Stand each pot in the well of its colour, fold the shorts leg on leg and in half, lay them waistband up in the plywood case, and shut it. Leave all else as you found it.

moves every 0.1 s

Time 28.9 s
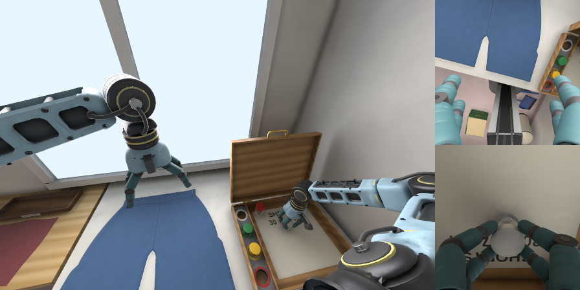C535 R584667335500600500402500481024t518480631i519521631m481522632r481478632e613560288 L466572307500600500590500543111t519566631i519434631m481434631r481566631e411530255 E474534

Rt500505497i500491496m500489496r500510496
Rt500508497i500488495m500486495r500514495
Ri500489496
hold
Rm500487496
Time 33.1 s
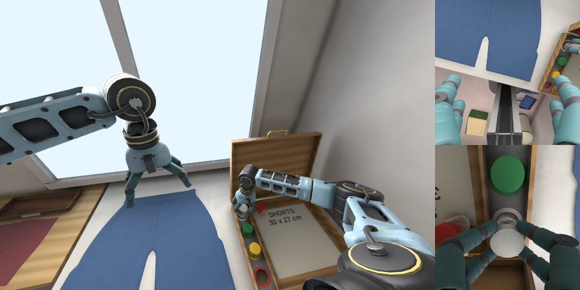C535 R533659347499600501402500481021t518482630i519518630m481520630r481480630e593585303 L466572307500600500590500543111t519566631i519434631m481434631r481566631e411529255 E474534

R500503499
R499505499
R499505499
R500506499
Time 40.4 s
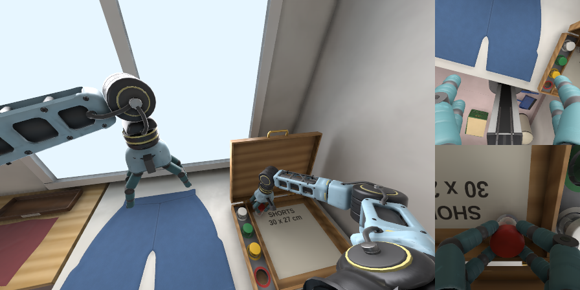C535 R556667354500600500402500481020t519482630i519518630m481520630r481479631e600581299 L466572307500600500590500543111t519566631i519434631m481434631r481566631e411529255 E474534

R500490498r500513496e498491502 L500490498e501491501
R500480499e498481502 L500481498e501482501
R499471499i500490497m500486495r500514495e498473502 L499472498e501473501
R499467499e498470502 L499468498e501470501
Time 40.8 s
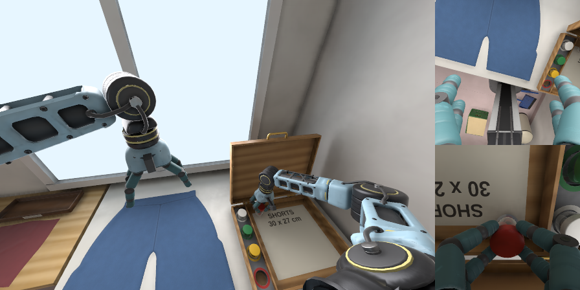C535 R556667354500600500402500481020t519482630i519518630m481520630r481479630e600581299 L466572307500600500590500543111t519566631i519434631m481434631r481566631e411529254 E474534

R499468498t499506498e498470501 L499469498e500470501
R500475498m500485495r500515495e498476501 L499476498e500475501
Ri500489497
R500493499
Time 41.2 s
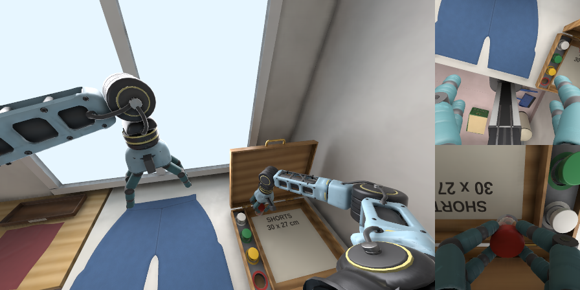C535 R556667354500600500402500481020t519482630i519518630m481520630r481479630e600581299 L466572307500600500590500543111t519566631i519434631m481434631r481566631e411530255 E474534

L499497499
hold
hold
L500499498
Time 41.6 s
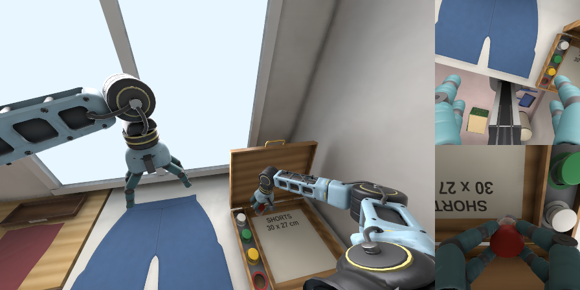C535 R556667354500600500402500481020t519482630i519518630m481520630r481479630e600581299 L466572307500600500590500543111t519566631i519434631m481434631r481566631e411530255 E474534

hold
R500499497
R500499493
R501499487
R501499480
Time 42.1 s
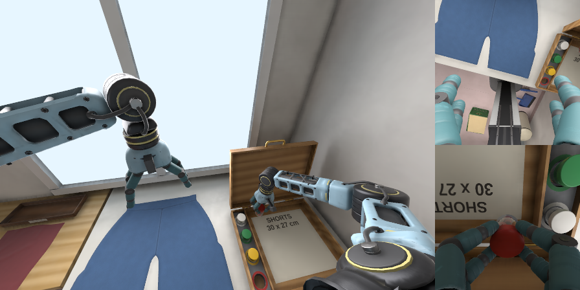C535 R557667353500600500402500481020t519482630i519518630m481520630r481479630e601580298 L466572307500600500590500543111t519566631i519434631m481434631r481566631e411529255 E474534

R502499472
R503499464
R504498458499500500500
R504498454
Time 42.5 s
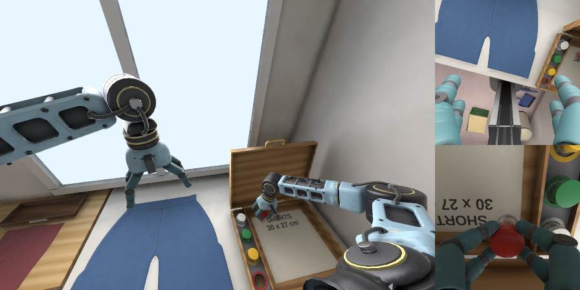C535 R557667343500600501402500481020t519482630i519518630m481520630r481479630e605576295 L466572307500600500590500543111t519566631i519434631m481434631r481566631e411530255 E474534

R504499452
R504499452
R503499452
R503499452
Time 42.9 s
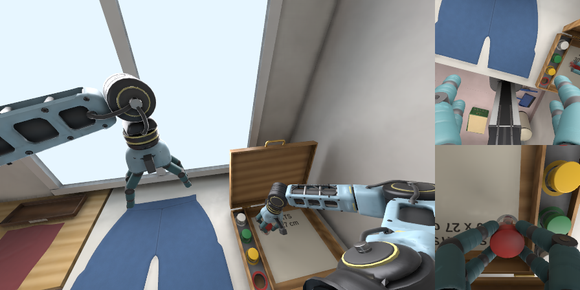C535 R559667331500600500402500481020t519482630i519518630m481520630r481479630e610570291 L466572307500600500590500543111t519566631i519434631m481434631r481566631e411530255 E474534

R504499451
R504499451
R504499452
R504499452
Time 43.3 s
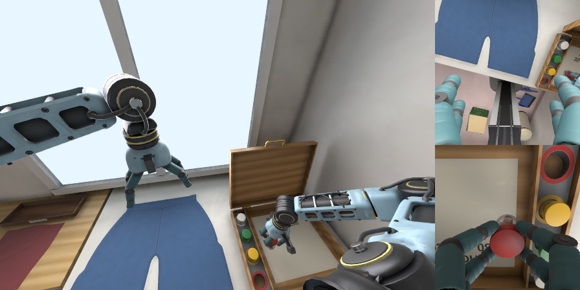C535 R560667317500600500402500481020t519482630i519518630m481520630r481479630e612563288 L466572307500600500590500543111t519566631i519434631m481434631r481566631e411530255 E474534

R503499452
R499499452
R493499454
R482499459
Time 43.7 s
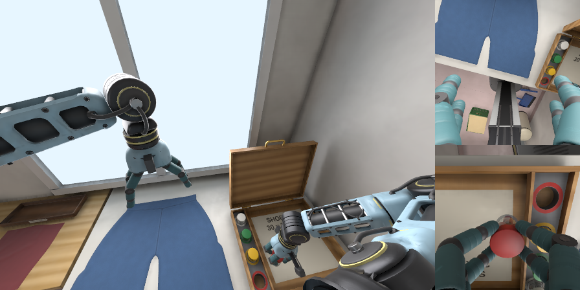C535 R560667302500600500402500481020t519482630i519518630m481520630r481479630e614559287 L466572307500600500590500543111t519566631i519434631m481434631r481566631e411530255 E474534

R472499466
R463500473
R460501479
R464505483
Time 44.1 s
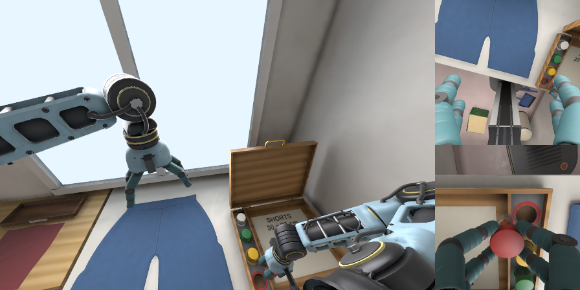C535 R551667292500600499402500481020t519482630i519518630m481520630r481479630e612567288 L466572307500600500590500543111t519566631i519434631m481434631r481566631e411530255 E474534

R471509487
R481513491
R490513495
R496509497
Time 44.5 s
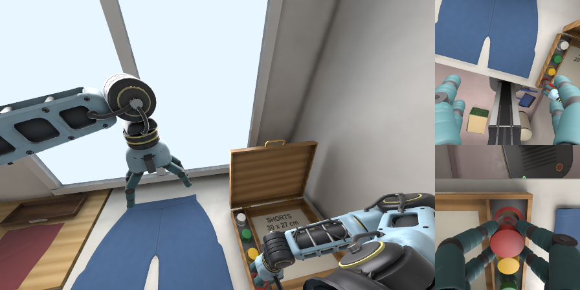C535 R544671289500600499402500481020t519482630i519518630m481520630r481479630e609577289 L466572307500600500590500543111t519566631i519434631m481434631r481566631e412530255 E474534

Rt500506499i500490496r500516494
hold
hold
R499500499
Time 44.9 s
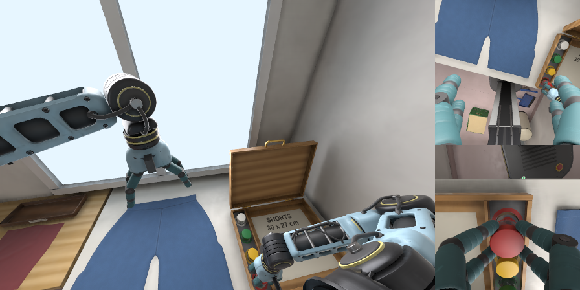C535 R543672288500600499402500481020t519482630i519518630m481520630r481479630e609578288 L466572307500600500590500543111t519566631i519434631m481434631r481566631e411530255 E474534

hold
R499501499
R500502499
R500504499
R500505499
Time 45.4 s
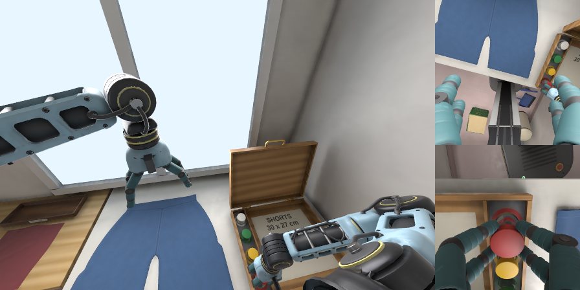C535 R543673289500600499402500481020t519482630i519518630m481520630r481479630e609579288 L466572307500600500590500543111t519566631i519434631m481434631r481566631e411530255 E474534

R500506499
R499507499
R499507498
R499507498501501500500
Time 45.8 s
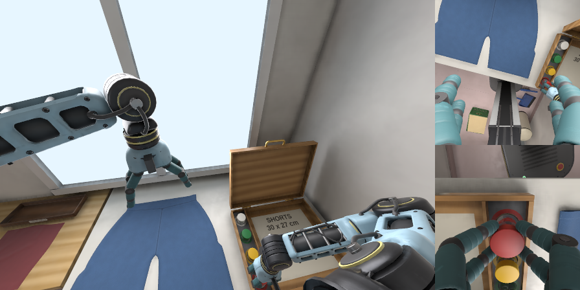C535 R543675289500600499402500481020t519482630i519518630m481520630r481479630e608580288 L466572307500600500590500543111t519566631i519434631m481434631r481566631e411530255 E474534

R500507498
R500507499
R500507499
R500508499
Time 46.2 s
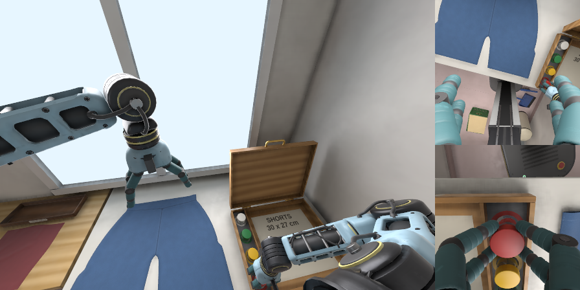C535 R543677288500600500402500482020t519482630i519518630m481520630r481479630e608582288 L466572307500600500590500543111t519566631i519434631m481434631r481566631e411530255 E474534

R500508499
R499507499
R499506499
R499504499
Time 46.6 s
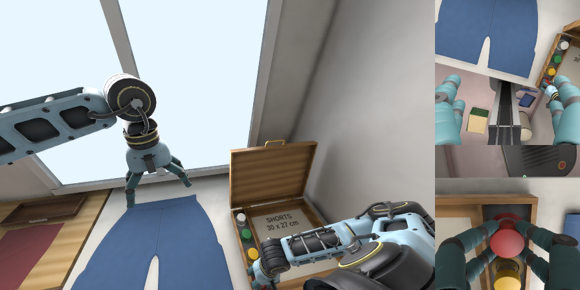C535 R543680288500600500402500482020t519482630i519518630m481520630r481479630e607583288 L466572307500600500590500543111t519566631i519434631m481434631r481566631e411530255 E474534

R500503499
hold
R500501499
hold
hold
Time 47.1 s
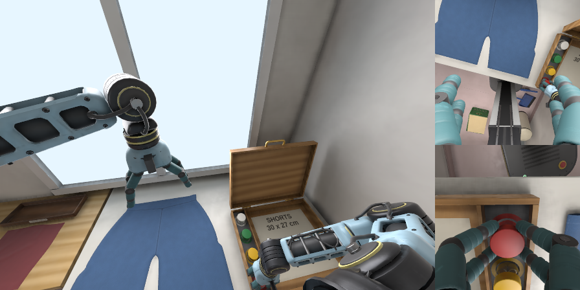C535 R543681289500600500402500482020t519482631i519518630m481521631r481479630e607584288 L466572307500600500590500543111t519566631i519434631m481434631r481566631e412530255 E474534

Rt500504499i500493498m500490497r500511496
Rt500501500i500498500m500498500r500502500
Rt500498500i500502500m500502500r500498500
Rt500496500i500503500m500503500r500497500
Rt500496500i500504500m500504500r500496500
hold
Rm500501500r500499500
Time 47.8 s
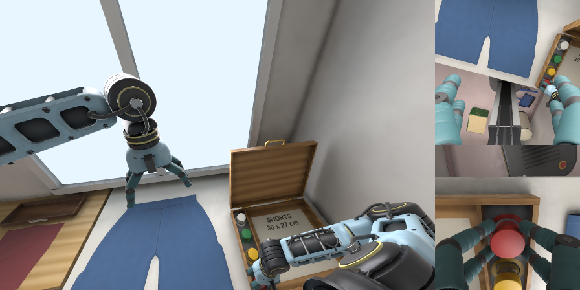C535 R543681289500600500402500482029t519477631i519523631m481525631r481475631e607584288 L466572307500600500590500543111t519566631i519434631m481434631r481566631e412530255 E474534

Rt500498500i500502500
Rt499498500i500502500
Rt499498500m500501500
Ri500502500
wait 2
E504501
E521506
E550515
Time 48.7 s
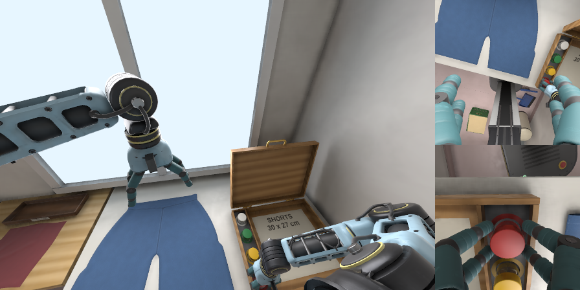C535 R545681288500600500401500484035t518475631i519526631m481526631r481475631e608584286 L468572308500600500591500542111t519566631i519434631m481434631r481566631e412529257 E475534

E585525
E616534
E638540
E646543
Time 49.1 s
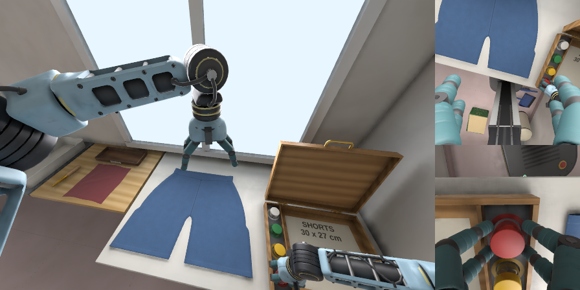C542 R566678267500600500403500524035t518475631i519526631m481526631r481475631e624581240 L503569316500600500600500502111t519566631i519434631m481434631r481566631e432527291 E499541

E641542
E623536
E593527
hold
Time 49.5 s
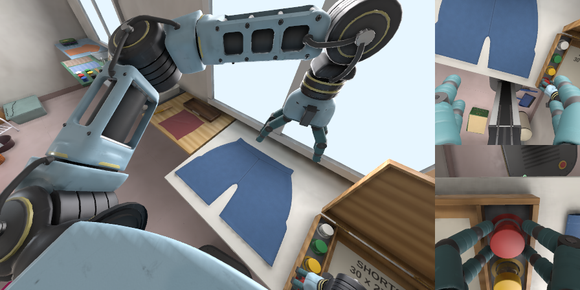C551 R578674231500600500429500570035t518475631i519526631m481526631r481475631e614577178 L549565305500600500587500451111t519566631i519434631m481434631r481566631e475523320 E530550

hold
hold
hold
hold
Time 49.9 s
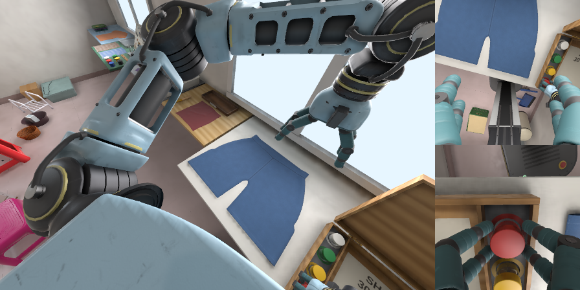C552 R578674224500600500436500577035t518475631i519526631m481526631r481475631e609577169 L556565300500600500582500443111t519566631i519434631m481434631r481566631e484522322 E535552

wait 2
R498493500t500492500i500507500m500508500r500492500 L497503497500501500500t500493500i500507500m500507500r500493500
R499486500 L495506494500502500500t500488500i500512500m500512500r500488500
R499476501m500506500 L493512490500503500500t500488500i500512500m500512500r500488500
R500468503 L491516486500504500500t500489500i500511500m500511500r500489500
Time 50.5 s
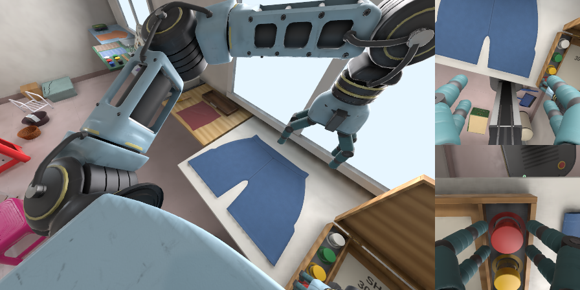C552 R578670224500600500436500577047t518468631i519531631m481532631r481468631e609575168 L555567299500600500581500442094t519555631i519444631m481444631r481556631e483523323 E535552

R500460512 L489521482500506500500t500489500i500511500m500511500r500489500
R501456521 L487526479500507500500t500489500i500511500m500511500r500489500
R503459534500501500500e507501514 L486529476500508500500t500489500i500511500m500511500r500489500
R505464543500503500500e506512523 L485531475500508500500t500489500i500511500m500511500r500489500
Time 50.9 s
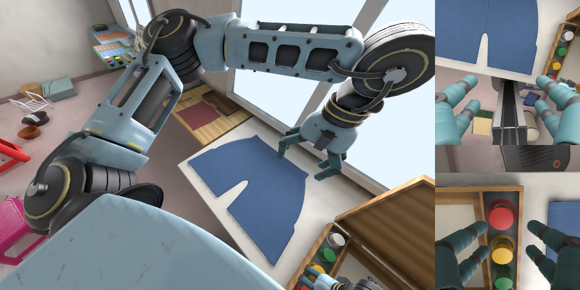C552 R579658230500600500436500577049t518467631i519532631m481533631r481467631e611571169 L552574293500600500577501437068t519541631i519457631m481457631r481543631e483525324 E535552

R506470551500504500500 L485530475500508499500t500496500i500510500m500510500r500490500
R507474554500504500500 L485530475499508499500t500495500i500504500m500504500r500496500
R506476556500504500500 L485531475499508500500t500499500
R507477557500505500500 L485531475499508500500t500494499i500507499m500507499r500493499
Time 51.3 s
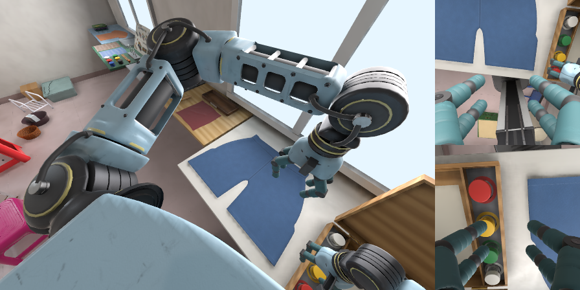C552 R581649245500600500439500579049t518467631i519532631m481533631r481467631e613577178 L548583286500600501572500430054t519535631i519464632m481464632r481536631e483528325 E535552

R506477557500505500500 L485531474499508500500t500499500i500503500m500503500r500497500
R507478557500505500500 L485530474500508500500t500495499i500507499m500507499r500493499
R507478556500505499500 L485530474500508500500t500501500i500499500m500499500r500501500
R507478556500505499500 L485531474500508500500
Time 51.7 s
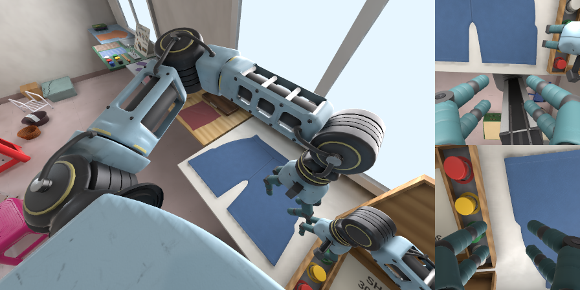C552 R584643263500600499444500583049t518467631i519532631m481533631r481467631e612585192 L544593278500600501565500424045t519531631i519469631m481469631r481531631e485532325 E535552

R508478555501505499500 L485531474499508500500
R511479555501505500500 L485531475499508500500
R516480554501505500500 L486531475499508500500e512509496
R522482553500505500500 L486531474500508500500e514509495
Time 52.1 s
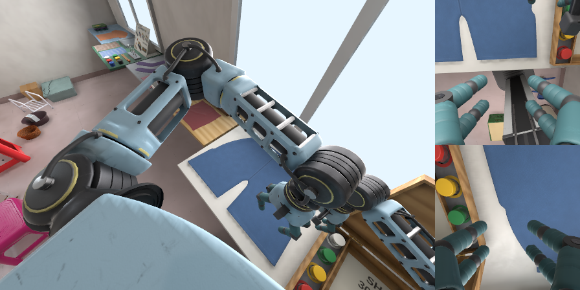C552 R587637280500600499448501586049t518467631i519532631m481533631r481467631e610587208 L540603270500600500559500419049t519533631i519467631m481467631r481533631e488535324 E535552

R528484551501505500500 L486530474500508500500
R532487548501505499500 L485530474500508500500
R535488546501505499500 L485530474500508500500
R536489546501504499500 L485531474500508499500
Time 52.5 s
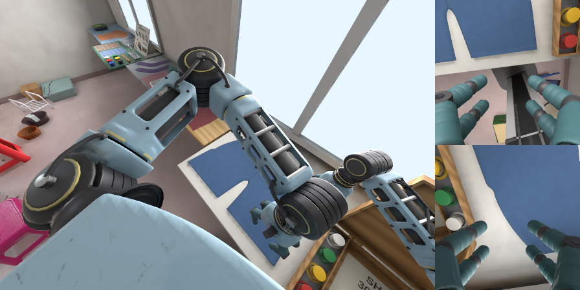C552 R595633293499600499452501588049t518467631i519532631m481533631r481467631e608585220 L537611263500600501552501415049t519533631i519467631m481467631r481533631e493539322 E535552

R537489546501504499500 L485531474499508499500
R537490545501504499500 L486530475499508500500
R534490541501505499500 L487527477499507500500
R530491535501504499500 L489524480500506500500
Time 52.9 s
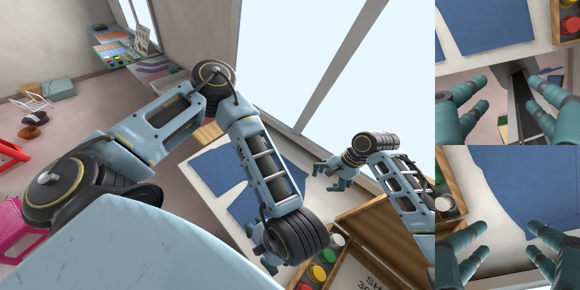C552 R606630308499600499456501590049t518467631i519532631m481533631r481467631e604579234 L533621255500600500545500411049t519533631i519467631m481467631r481533631e499543319 E535552

R524493528501503499500 L490519484500505500500
R518495520501502499500 L492514488
R511497512 L495509492
hold
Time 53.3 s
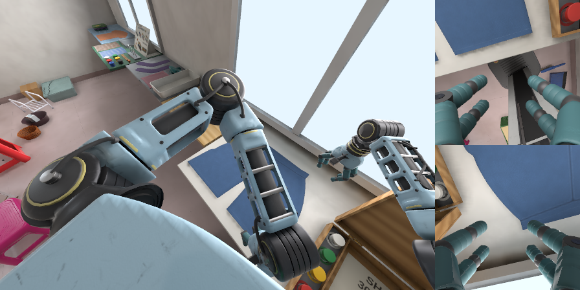C552 R614628317499600499459500591049t518467631i519532631m481533631r481467631e600574242 L530627250500600500540500408049t519533631i519467631m481467631r481533631e502546316 E535552

L498501498500501499500
hold
hold
L499500500500500500500
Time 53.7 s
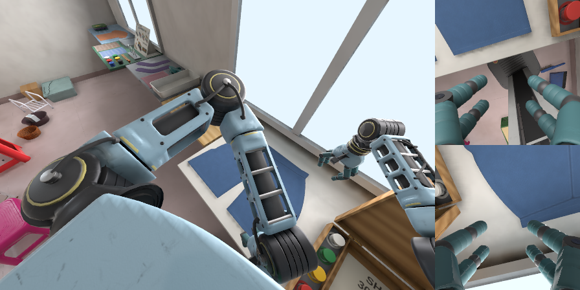C552 R615628318500600500460500592049t518467631i519532631m481533631r481467631e600574243 L530628250500600500540500408049t519533631i519467631m481467631r481533631e503546316 E535552

hold
hold
hold
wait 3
Re492509503
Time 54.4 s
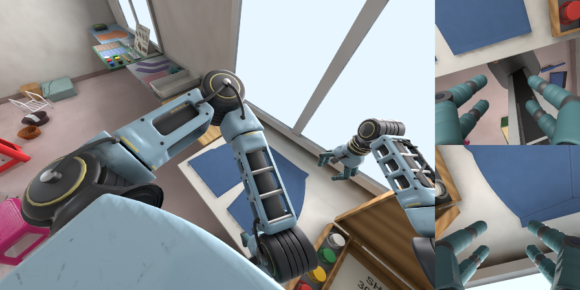C552 R615628318500600500460500592049t518467631i519532631m481533631r481467631e600574243 L530628250500600500540500408049t519533631i519467631m481467631r481533631e503546316 E535552

R498499499e487516505
Re481521507
Re478520508
Re476518510
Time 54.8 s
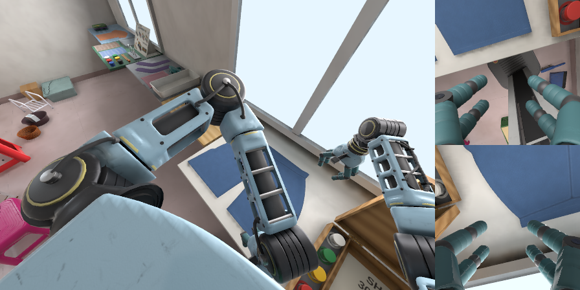C552 R615627318499600500459500591049t518467631i519532631m481533631r481467631e596579244 L530627250500600500540500408049t519533631i519467631m481467631r481533631e502546316 E535552

Re475515511
R498501498e477512510
Re484507508
hold
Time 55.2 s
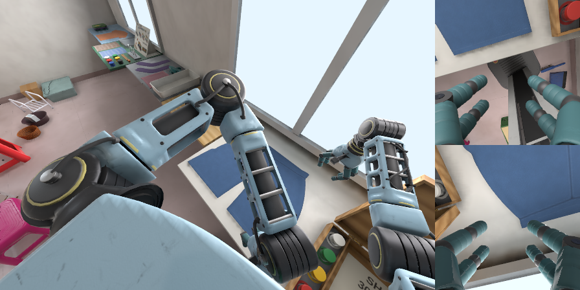C552 R615628318499600500460500592049t518467631i519532631m481533631r481467631e589584246 L530628250500600500540500408049t519533631i519467631m481467631r481533631e503546316 E535552

hold
hold
hold
hold
B502495505
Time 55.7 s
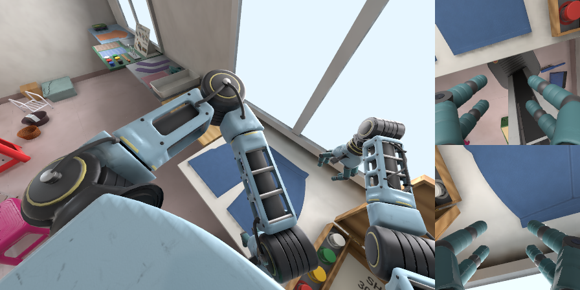C552 R615628318500600500460500592049t518467631i519532631m481533631r481467631e588584247 L530628250500600500540500408049t519533631i519467631m481467631r481533631e503546316 E535552

B505484518
B510470535
L503500498 B515458549
B519450557
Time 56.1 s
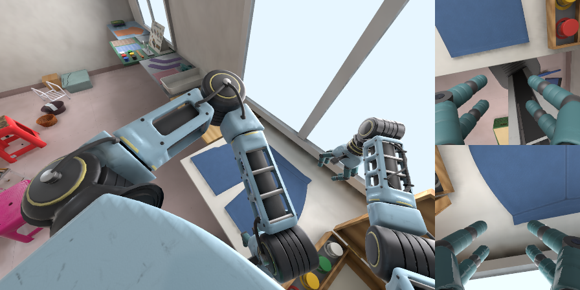C552 R616628318500600500460500592049t518467631i519532631m481533631r481467631e588584246 L531627250500600500540500408049t519533631i519467631m481467631r481533631e504546316 E535552

B520446561
B519448559
B516454552
B512465540
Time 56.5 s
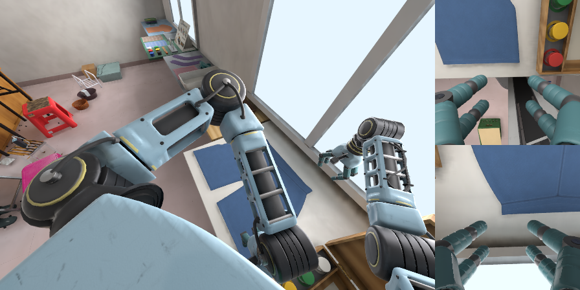C552 R614628318500600500460500592049t518467631i519532631m481533631r481467631e585584246 L529628250500600500540500408049t519533631i519467631m481467631r481533631e501546317 E535552

B508479525
hold
hold
hold
